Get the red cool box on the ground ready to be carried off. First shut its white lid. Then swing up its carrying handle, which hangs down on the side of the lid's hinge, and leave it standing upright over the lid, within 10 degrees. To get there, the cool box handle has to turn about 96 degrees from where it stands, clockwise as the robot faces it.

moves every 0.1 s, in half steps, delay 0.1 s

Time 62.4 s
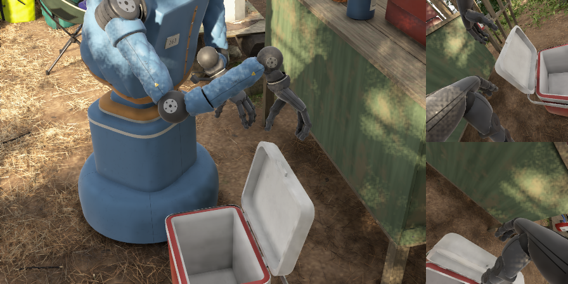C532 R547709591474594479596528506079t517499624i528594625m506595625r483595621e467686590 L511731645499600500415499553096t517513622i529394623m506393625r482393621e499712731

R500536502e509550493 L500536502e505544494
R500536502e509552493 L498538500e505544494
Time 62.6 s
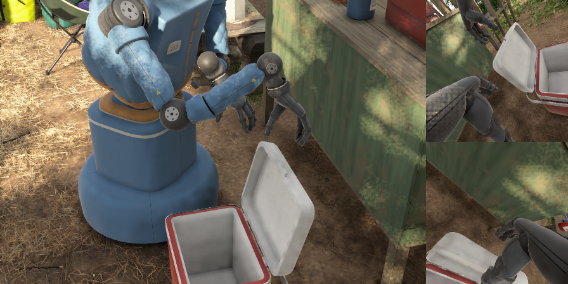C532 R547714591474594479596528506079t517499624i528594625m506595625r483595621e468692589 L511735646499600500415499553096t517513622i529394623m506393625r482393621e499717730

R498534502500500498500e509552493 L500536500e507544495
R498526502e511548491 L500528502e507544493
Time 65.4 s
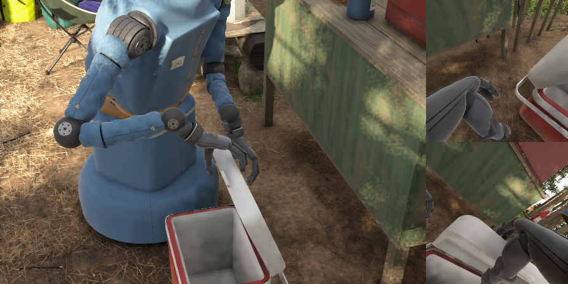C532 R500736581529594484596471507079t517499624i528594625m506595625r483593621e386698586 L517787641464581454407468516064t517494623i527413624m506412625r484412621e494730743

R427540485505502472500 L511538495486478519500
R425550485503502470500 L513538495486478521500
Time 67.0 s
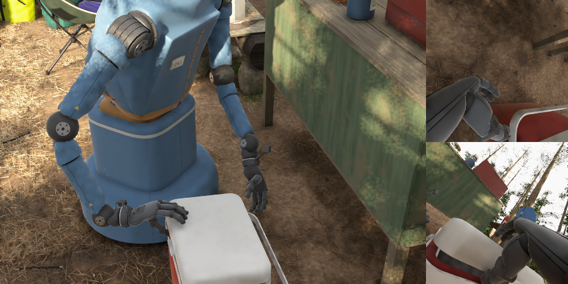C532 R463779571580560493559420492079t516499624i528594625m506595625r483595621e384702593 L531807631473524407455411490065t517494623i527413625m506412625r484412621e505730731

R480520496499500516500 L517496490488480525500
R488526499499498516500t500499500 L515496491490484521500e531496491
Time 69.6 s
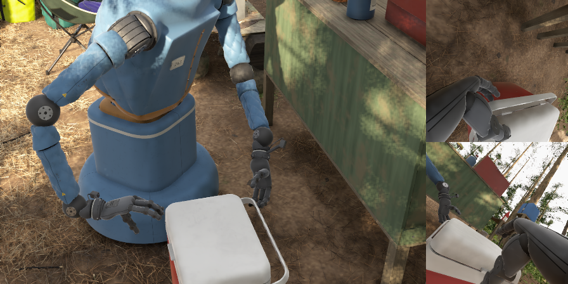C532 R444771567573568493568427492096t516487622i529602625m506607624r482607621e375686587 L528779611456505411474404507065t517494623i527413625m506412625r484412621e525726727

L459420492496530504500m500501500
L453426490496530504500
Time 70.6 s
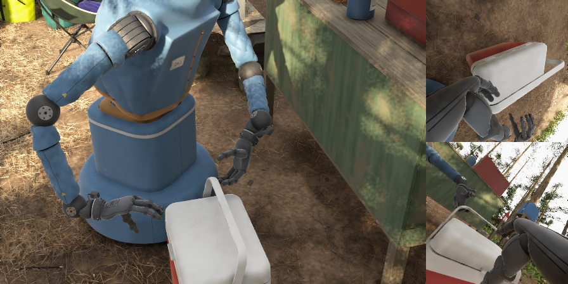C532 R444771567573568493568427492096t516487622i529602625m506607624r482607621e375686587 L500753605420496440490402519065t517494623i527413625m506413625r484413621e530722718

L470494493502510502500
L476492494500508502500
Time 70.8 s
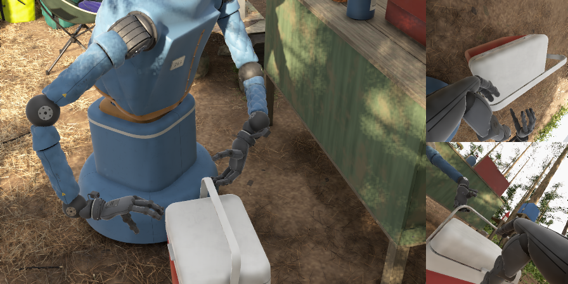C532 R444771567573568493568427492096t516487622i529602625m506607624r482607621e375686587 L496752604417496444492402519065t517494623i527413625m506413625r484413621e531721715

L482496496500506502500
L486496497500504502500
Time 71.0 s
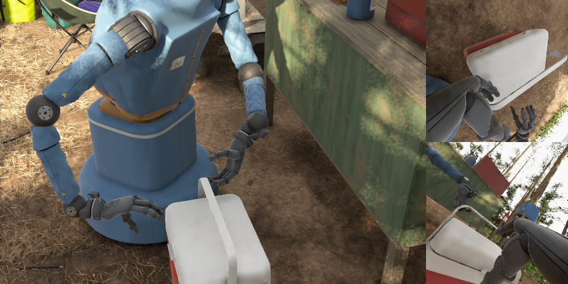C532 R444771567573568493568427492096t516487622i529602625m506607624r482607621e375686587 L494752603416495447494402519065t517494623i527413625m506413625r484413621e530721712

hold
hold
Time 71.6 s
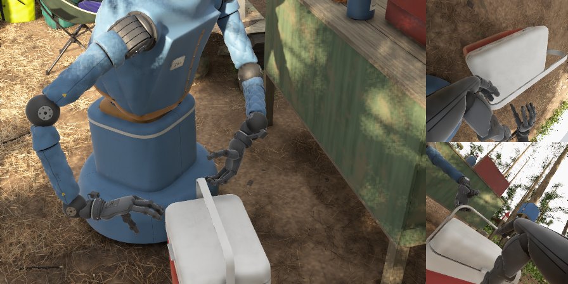C532 R444771567573568493568427492096t516487622i529602625m506607624r482607621e375686587 L494750604415495447494402519074t517499623i528408625m506408625r483407621e531721713

L500456538r499490500
L494444548i500495500m500494500r499494500
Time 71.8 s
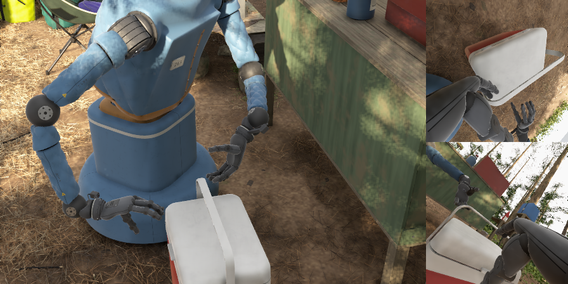C532 R444771567573568493568427492096t516487622i529602625m506607624r482607621e375686587 L494746608415495447494402519093t517508623i528400625m506399625r483400621e532721718

L491436551i500497500
L489438549
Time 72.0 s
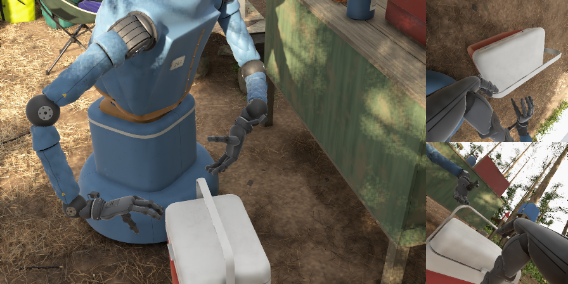C532 R444771567573568493568427492096t516487622i529602625m506607624r482607621e375686587 L494741612415495447494402518096t517510623i529398625m506397625r482397621e533721720

L490450541
L494470526
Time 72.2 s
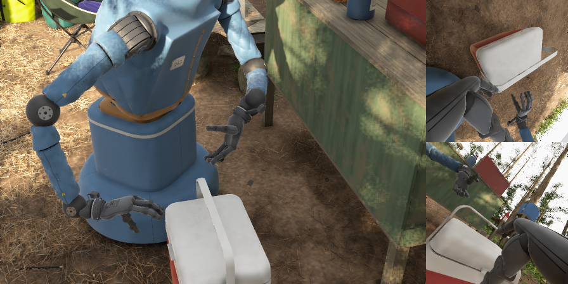C532 R444771567573568493568427492096t516487622i529602625m506607624r482607621e375686587 L493734618415495447494402518095t517510623i529399625m506397625r482397621e536721727

hold
hold
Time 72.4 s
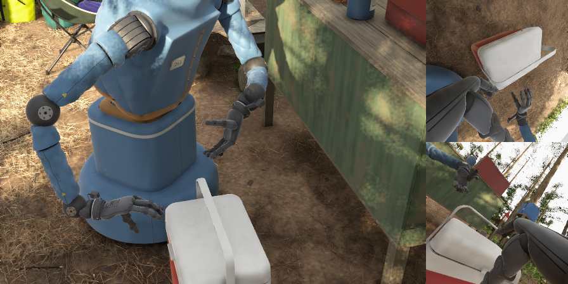C532 R444771567573568493568427492096t516487622i529602625m506607624r482607621e375686587 L492733619415495447494402518095t517510623i529399625m506397625r482397621e536721728

hold
hold
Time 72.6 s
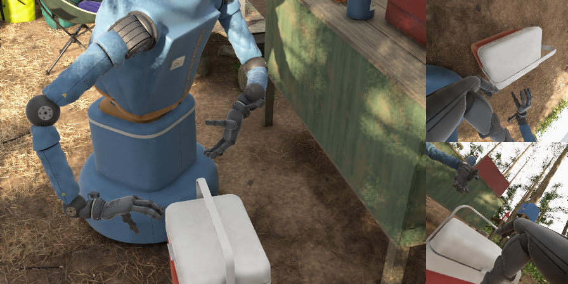C532 R444771567573568493568427492096t516487622i529602625m506607624r482607621e375686587 L492733619415495447494402519095t517510623i529399625m506397625r482397621e536721727

hold
hold
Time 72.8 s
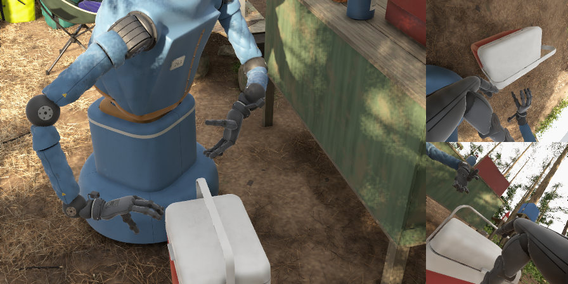C532 R444771567573568493568427492096t516487622i529602625m506607624r482607621e375686587 L492733619415495447494402519095t517510623i529399625m506397625r482397621e536721727

hold
hold
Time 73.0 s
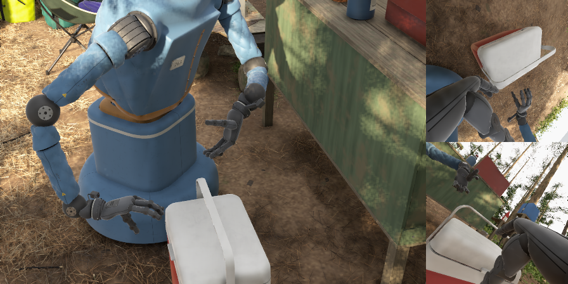C532 R444771567573568493568427492096t516487622i529602625m506607624r482607621e375686587 L492733619415495447494402519095t517510623i529399625m506397625r482397621e536721727

hold
hold
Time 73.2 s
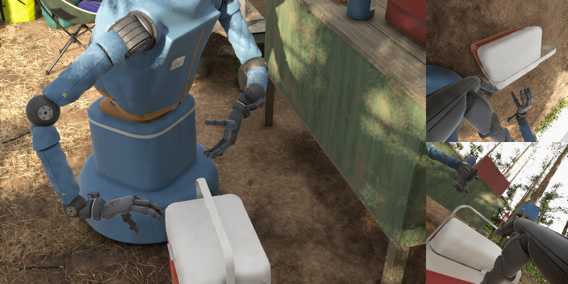C532 R444771567573568493568427492096t516487622i529602625m506607624r482607621e375686587 L492733619415495447494402519095t517510623i529399625m506397625r482397621e536721727

hold
hold
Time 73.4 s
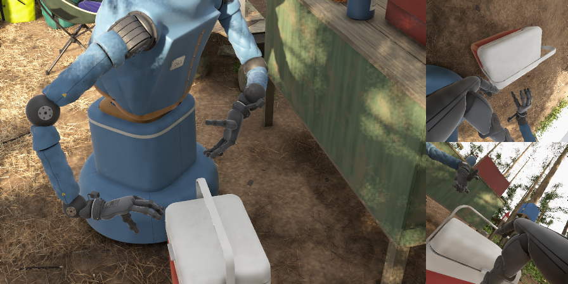C532 R444771567573568493568427492096t516487622i529602625m506607624r482607621e375686587 L492733619415495447494402519095t517510623i529399625m506397625r482397621e536721727

hold
hold
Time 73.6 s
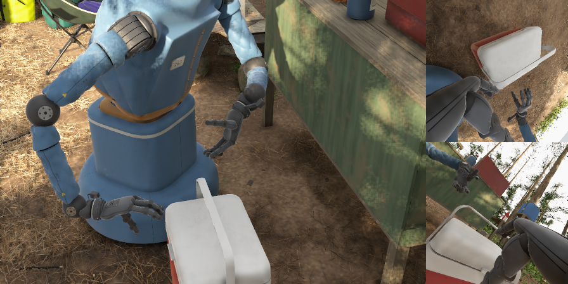C532 R444771567573568493568427492096t516487622i529602625m506607624r482607621e375686587 L492733619415495447494402519095t517510623i529399625m506397625r482397621e536721727

hold
hold
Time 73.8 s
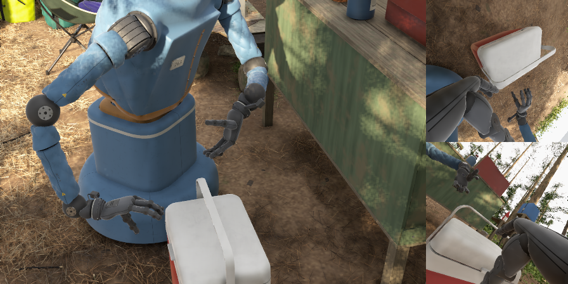C532 R444771567573568493568427492096t516487622i529602625m506607624r482607621e375686587 L492733619415495447494402519095t517510623i529399625m506397625r482397621e536721727

done
